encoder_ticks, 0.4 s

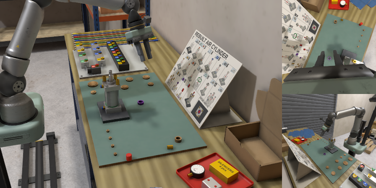R joints -34 25 -49 86 -2 61 55, 599 -96 1125, 19 -39 -90, -90 -44 0, 29. Torso joints 487. Base. Camera 244 -1329 1667, 23 84 -49, 96 -26 -1
1660,2337,1490,3028,2027,2745,2675,29,487,0,0,2048

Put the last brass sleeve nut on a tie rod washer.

1806,2322,1556,3050,2049,2581,2417,29,487,0,0,2048
